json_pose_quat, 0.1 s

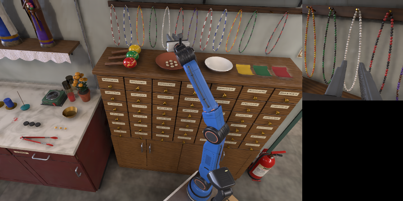R 866 -145 1555, 90 -44 -2, -44 -90 -2, 27. Camera 54 654 2055, 57 -45 -69, -62 -79 0
{"arm": {"position": [0.866, -0.145, 1.555], "rotation": [0.150, 0.694, -0.166, 0.684], "gripper": 0.027}}

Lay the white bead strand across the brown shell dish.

{"arm": {"position": [0.880, -0.163, 1.556], "rotation": [0.175, 0.681, -0.153, 0.694]}}
